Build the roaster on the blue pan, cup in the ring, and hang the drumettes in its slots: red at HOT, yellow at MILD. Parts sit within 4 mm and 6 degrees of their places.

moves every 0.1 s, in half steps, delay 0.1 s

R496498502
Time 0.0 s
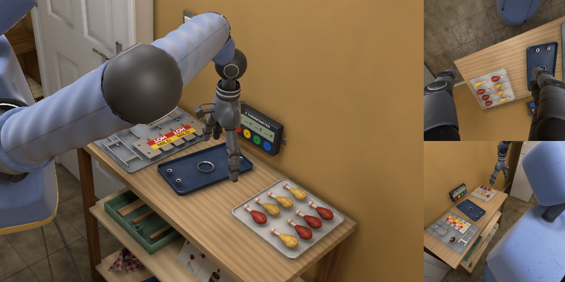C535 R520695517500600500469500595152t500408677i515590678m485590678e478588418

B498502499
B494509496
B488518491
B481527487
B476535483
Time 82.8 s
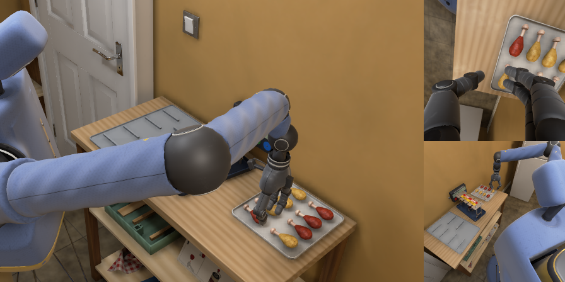C535 R556746511500600499565501576040t500468676i515530678m485530678e502631421

R493532500500518500500e511530491
R494512501500508500500e506516495
R496502502e502508497
hold
hold
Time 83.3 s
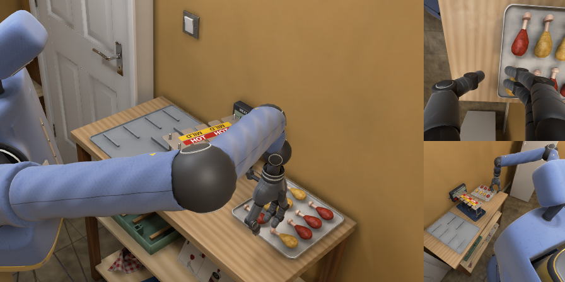C535 R555753510500600500574500567040t500468676i515530678m485530678e503634420

hold
hold
hold
R502498501
hold
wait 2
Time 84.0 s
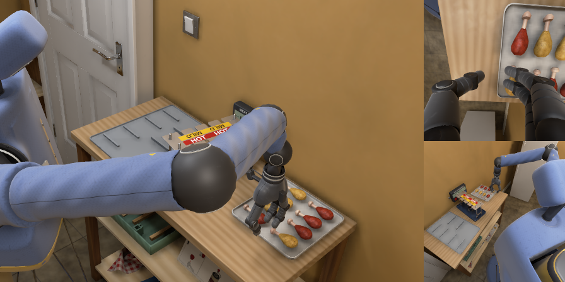C535 R555753510500600500574500568040t500468676i515530678m485530678e503634420

R496504502
R496516502
R498528503
R498536503
R498538503
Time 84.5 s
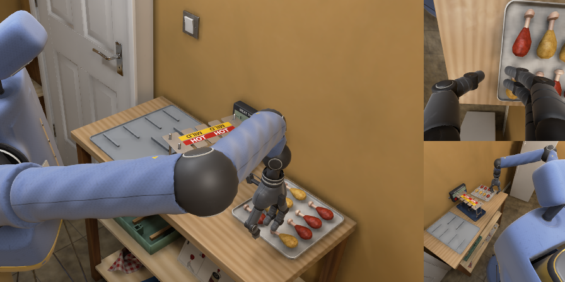C535 R555759510500600500574500568040t500468676i515530678m485530678e505638420

R498534503e510522500
R494526501e507516497
R492520497e505516494
R487512493e501512486
R484504488e497508480
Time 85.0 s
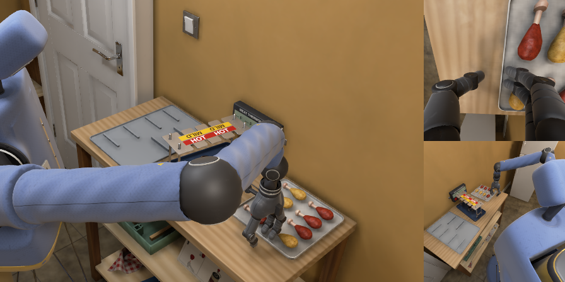C535 R554766510500600500574500568040t500468676i515530678m485530678e506642419

R481498486e494504478
R481498486500500500500e492500480
R484498488
R489498492
hold
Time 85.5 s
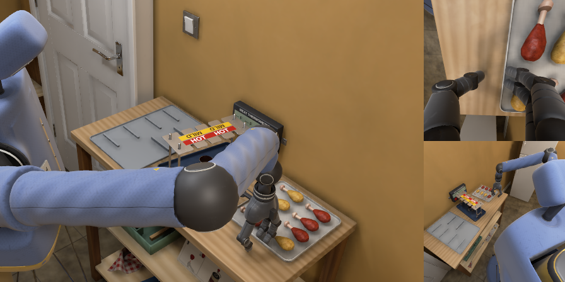C535 R550766506500600500574500568041t500468676i515531678m485531678e504641415

hold
Ri500498500
Rm500498500
R497496500
R497490500
R499482502
R502466504
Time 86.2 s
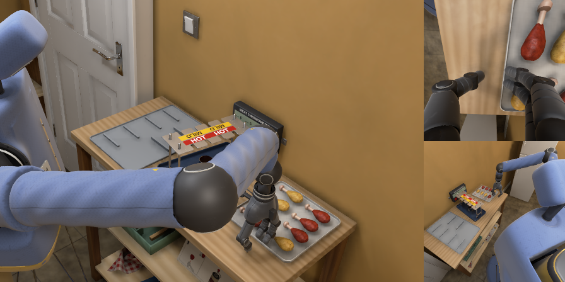C535 R550765506500600500574500568040t500468676i515530678m485530678e504640415

R507452507500500503500i500500499m500501500
R524442515501500506500i500501500m500501500
R541444522503500507500i500501500e503480534
R561456534503500507500e514486557
R576470545501500508500
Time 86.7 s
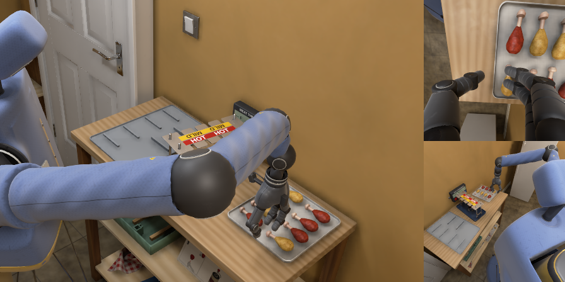C535 R559752510495600502574502568040t500468676i515530678m485531678e504635421

R585482554
R587492557
R586496559e525514599
R584498561499498494500e523516605
R582500561499498492500e522522607
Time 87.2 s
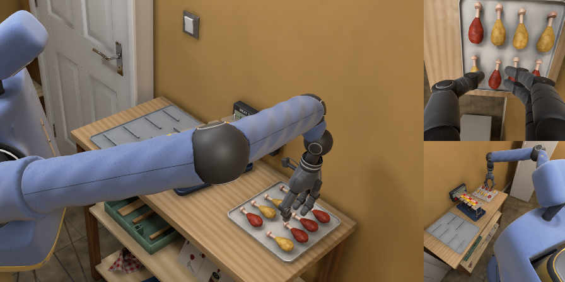C535 R583750525493600502573504568040t500468676i515530678m485531678e511637448

R582504561497500490500e518528609
R575506557497500490500e514532604
R564508548499500492500e512536590
R544506534499500492500e508528565
R526502521e504520542
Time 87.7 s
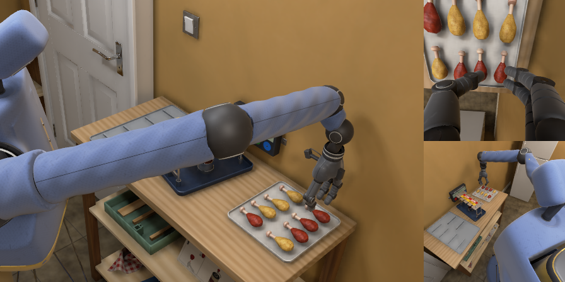C535 R601752538498600500573501568040t500468676i515530678m485531678e514644472

R512500511
hold
hold
hold
hold
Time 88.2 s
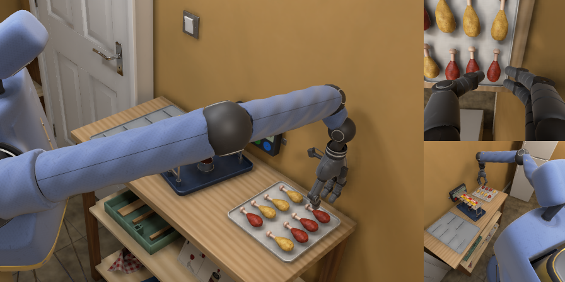C535 R603752539500600500573500568040t500468676i515530678m485531678e514645474

hold
hold
R497498500
hold
R497498500
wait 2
R496510502
R496522502498502499500
R498536503498504499500
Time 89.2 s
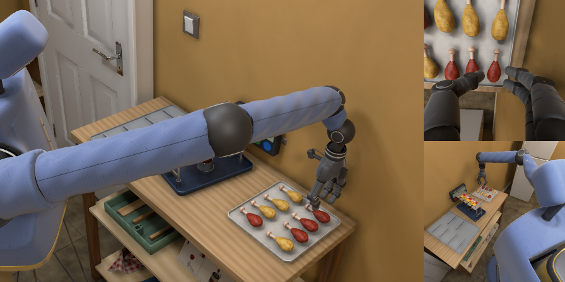C535 R603755539500600500574500568040t500468676i515530678m485531678e515646474

R496544505
R498544503501502498500
R496538502t500503500i500497500m500497500
R497526500t500503499i500498499
R496516502t500503500i500497500
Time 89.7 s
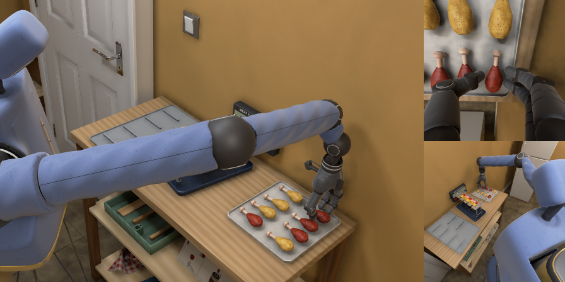C535 R603766539501600500575500567037t500470676i515529678m485529678e517653472

Rt500503499m500498499
Rt500506499i500496499m500495499
R497502500t500509497i500493498m500493498
Rt500508498
R497500500t500507498i500495499m500492498
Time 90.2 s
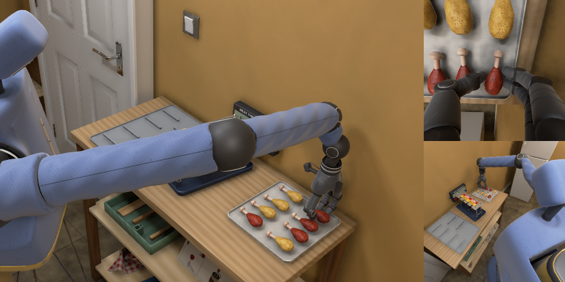C535 R603766539501600500575499567029t500474675i515523676m485527677e517653472

hold
Rt500507499m500491499
hold
hold
R497492500t500508498i500497500m500490498
R497482500e498494513
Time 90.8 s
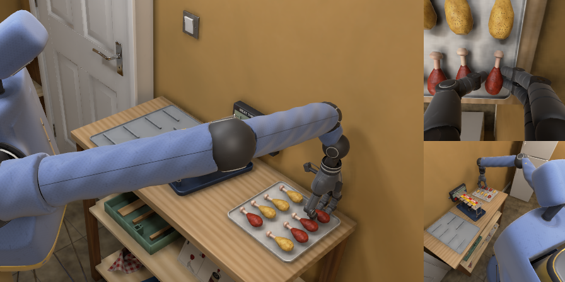C535 R603766539501600500575499567028t500474676i515522676m485527678e517653472

R496462499505500504500t500507498m500491498e496486499
R490446500513500507500t500505499i500498500m500492498e496484478
R480436498525502510500
R467438498536502516500t500506498i500498499
R450446498542502520500t500507498e498512383
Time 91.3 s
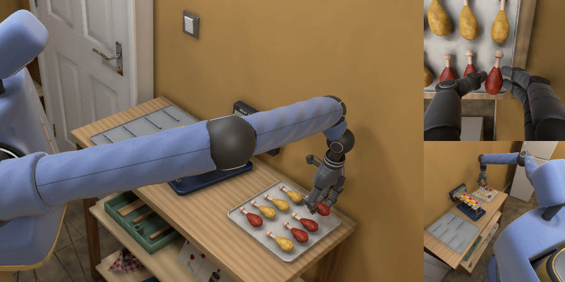C535 R600755539495599513575495566028t500474676i515521677m485527678e516648458

R434456499545502523500t500509497i500496498m500491497e496528369
R419462503547500524500e494552355
R406466504547500524500t500509497i500496499m500490497e490574353
R397472507544500522500e484586358
R393478509541498522500e481596373
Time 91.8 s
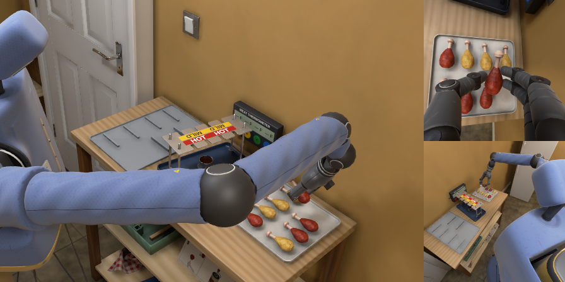C535 R580745541478584550578484561027t500474676i515521676m485526678e512660420

R389480511538498522500e477602388
R386486514538498522500e472610399
R387490517535496523500e473606411
R387496517532496523500
R388498523531496522500
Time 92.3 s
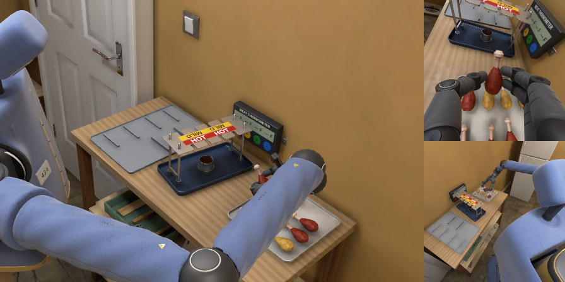C535 R550740545464559572580480556027t500474676i515521677m485526678e505686394

R388500525528494523500
R391502532526494526500e473606469
R393506539526496529500e476608478
R401510542523496529500
R411510545522496528500
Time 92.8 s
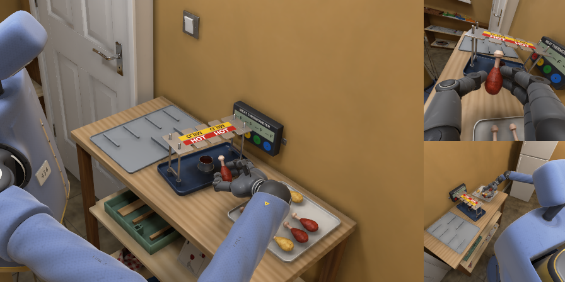C535 R522741553452532582583485554027t500474676i515521677m485526678e499712386

R434508541517496524500
R458504531512498518500
R479500519507498510500
hold
R496500502
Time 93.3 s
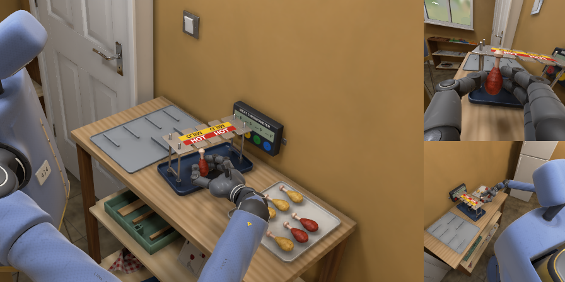C535 R509742561447515583583492555027t500474676i515521677m485526678e497727389

hold
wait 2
Rt500507498i500498499m500492498
Ri500498500m500493499
R498498503
Rt500506498
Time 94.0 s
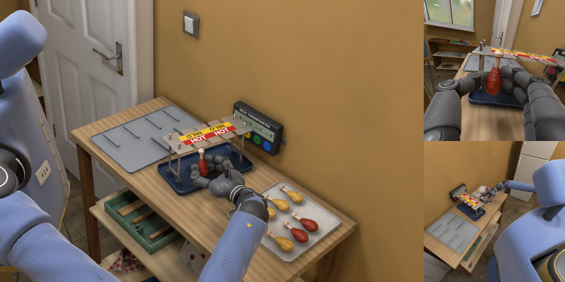C535 R509742561446514583583492555027t500474676i515521677m485527678e497727389

R498498503
hold
hold
R494498508
R492500514
R488500523
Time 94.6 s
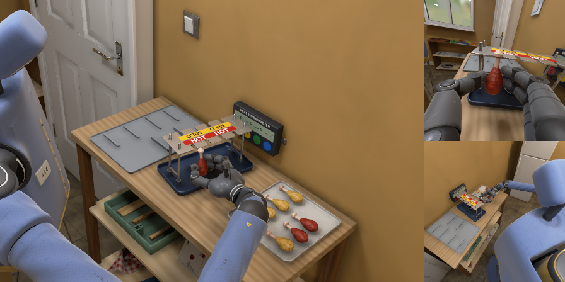C535 R508742563446514583583492555027t500474676i515521677m485527679e497727390

R483500530500500497500
R481500530e510502517
R483500527e508502513
R484500523e506506512
R485500521e505506511
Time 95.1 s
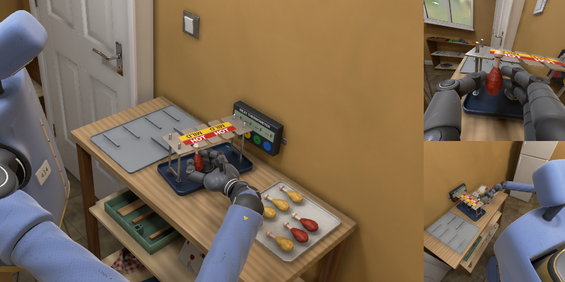C535 R505743570446515583583491555027t500474676i515521677m485527679e500728394

R489498515
R493498510
hold
hold
hold
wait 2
